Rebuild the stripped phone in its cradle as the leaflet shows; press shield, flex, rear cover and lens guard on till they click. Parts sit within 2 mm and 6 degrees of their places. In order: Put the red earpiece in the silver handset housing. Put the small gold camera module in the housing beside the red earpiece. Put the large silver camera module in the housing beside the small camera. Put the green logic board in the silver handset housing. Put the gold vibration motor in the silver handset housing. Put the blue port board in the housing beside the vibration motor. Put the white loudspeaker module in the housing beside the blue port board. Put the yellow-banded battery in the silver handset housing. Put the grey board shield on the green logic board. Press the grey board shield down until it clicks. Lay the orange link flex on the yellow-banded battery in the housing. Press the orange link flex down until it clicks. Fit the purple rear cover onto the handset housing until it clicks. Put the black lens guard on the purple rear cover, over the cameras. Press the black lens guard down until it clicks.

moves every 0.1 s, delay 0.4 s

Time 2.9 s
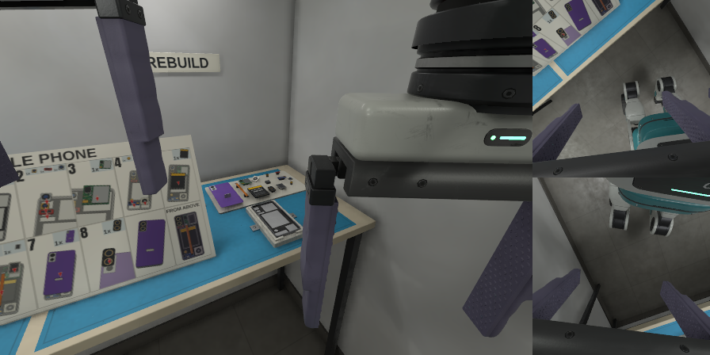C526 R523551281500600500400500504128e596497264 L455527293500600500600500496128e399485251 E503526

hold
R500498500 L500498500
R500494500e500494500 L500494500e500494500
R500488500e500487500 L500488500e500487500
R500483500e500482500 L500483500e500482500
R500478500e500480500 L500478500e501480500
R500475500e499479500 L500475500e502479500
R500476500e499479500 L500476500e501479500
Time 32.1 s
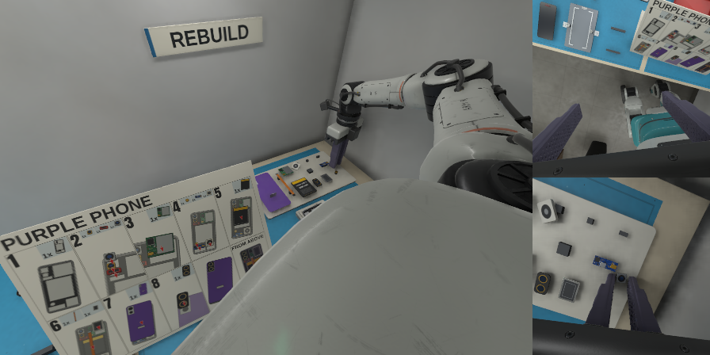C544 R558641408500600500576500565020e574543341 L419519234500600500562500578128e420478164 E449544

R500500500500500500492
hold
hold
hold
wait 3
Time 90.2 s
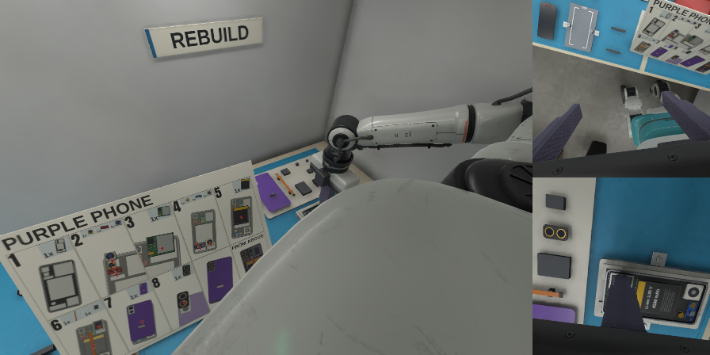C544 R538639355500600500548500412000e599544321 L419520234500600500562500578128e420478164 E449544

R488476512500480500513
R481481520500472500500
R476487526500466500500
R474493528500461500500
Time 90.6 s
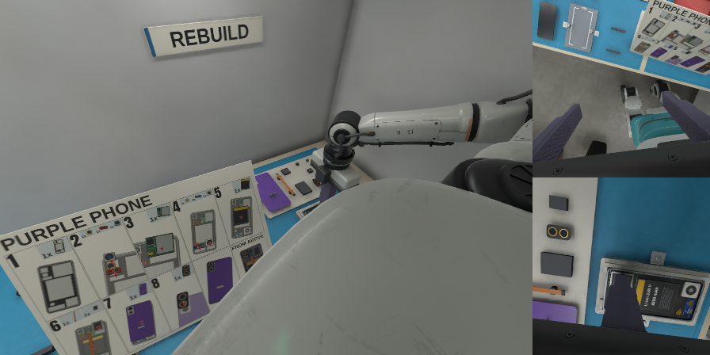C544 R538635354500600500549500413000e600544319 L419519234500600500562500578128e420478164 E449544

R474497529500459500500
R475500528500458500500
R476500526501459501500
R480500522501461501500
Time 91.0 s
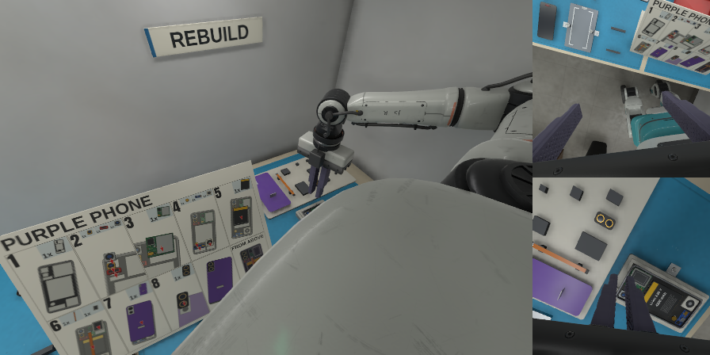C544 R530627362500600500579500439013e594543327 L419519234500600500562500578128e420478164 E449544

R483500518501463500500
R486500515501468500500e483496510
R490500512500475500500e487496508
R493501508500486500500e491497505 Le499500500
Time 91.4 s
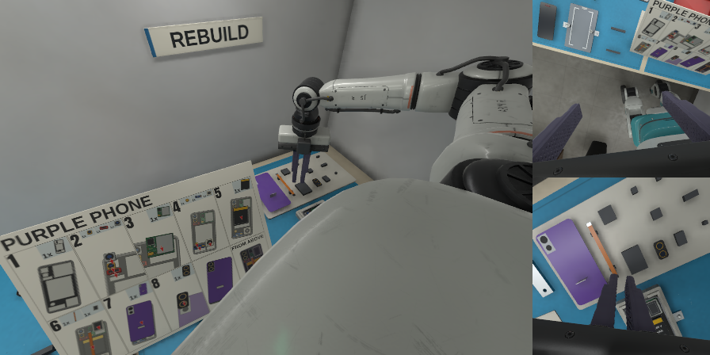C544 R519626374500600499600500497013e582542337 L419519234500600500562500578128e420478164 E449544

R495500505
hold
R500500500500500500500
hold
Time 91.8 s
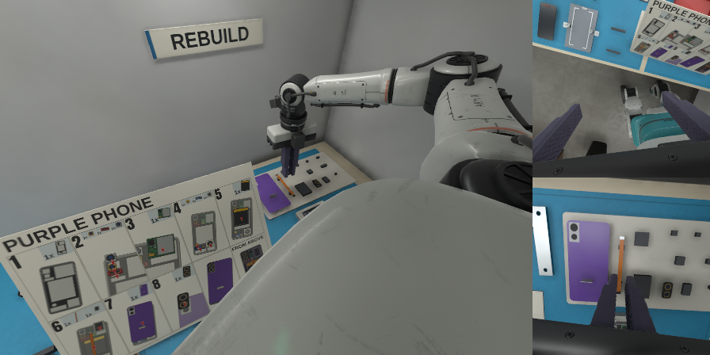C544 R513627381500600500590500544013e574541342 L419520234500600500562500578128e419478163 E449544

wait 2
R500506500
R500513500
R500520500
R500523501
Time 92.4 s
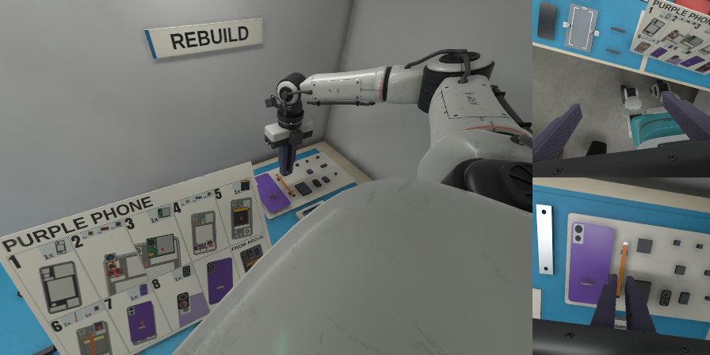C544 R511627383500600500588500548013e572541342 L419520234500600500562500578128e419478164 E449544

R500522500
R500518500
R500512500
R500507500
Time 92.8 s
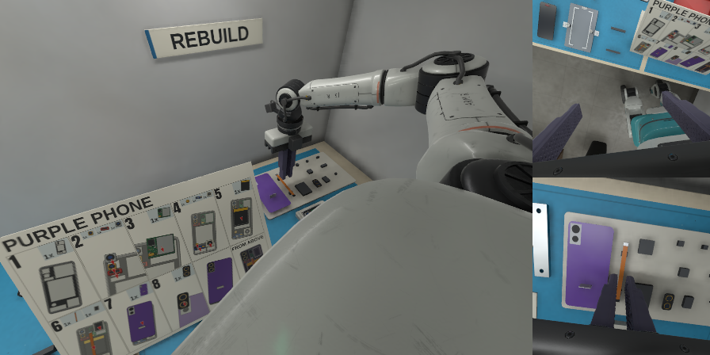C544 R511633383500600499588500547013e570542343 L419520234500600500562500578128e419478164 E449544

R500503500
hold
hold
hold
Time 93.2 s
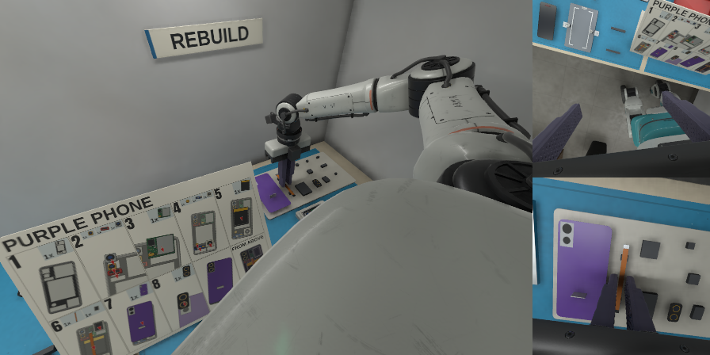C544 R511640383500600499588500547013e568543344 L419520234500600500562500578128e419478164 E449544

R500500500500500500495
hold
hold
hold
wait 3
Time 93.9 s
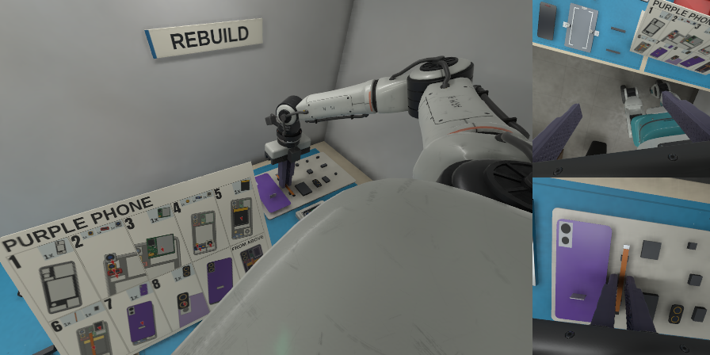C544 R511641383500600500588500547013e568543344 L419520234500600500562500578128e419478164 E449544

hold
R500493500
R502486497
R509482485
R518482472
R526487460
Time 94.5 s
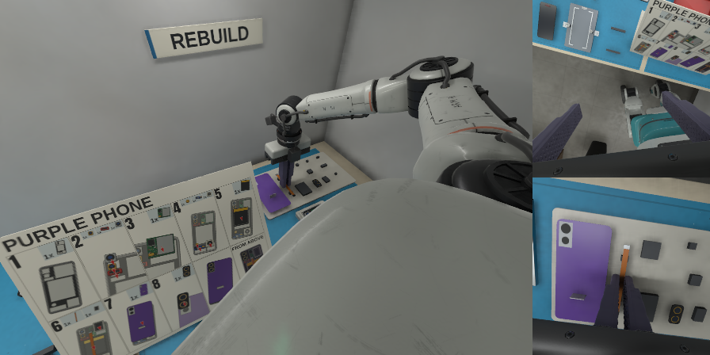C544 R511641382500600500588500548008e568543344 L419520234500600500562500578128e419478164 E449544

R530494452500500500500e542504470
R532499449e542507464
R532500449e539506462
R531501450500500499500e534505461
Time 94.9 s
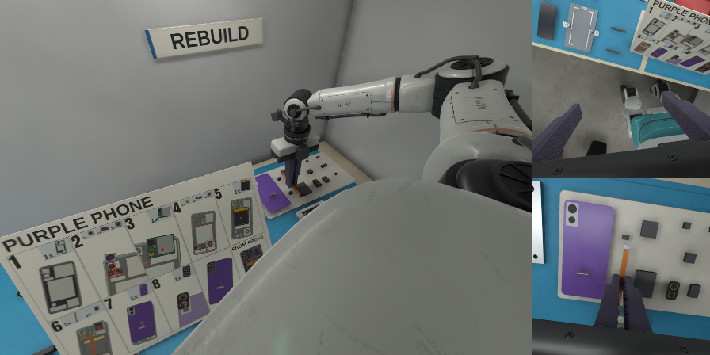C544 R517633374500600500588500548008e577542340 L419520234500600500562500578128e419478164 E449544

R529503454
R524506462
R518509471
R510511483
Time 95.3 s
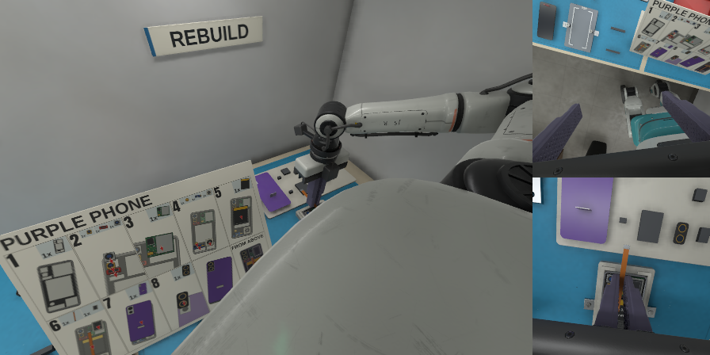C544 R533632349500600502588499548008e599544320 L419519234500600500562500578128e419478164 E449544

R505511493
R502507498
hold
hold
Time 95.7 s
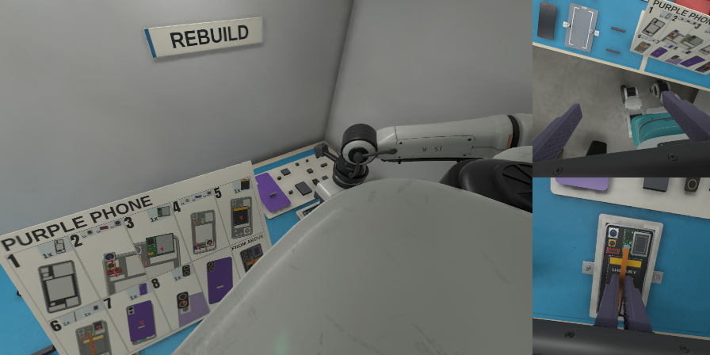C544 R541635337501600502588499548008e606543310 L419519234500600500562500578128e419478164 E449544

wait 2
R499501500498500500500
R499502500496500499500
R500503500
R500503500
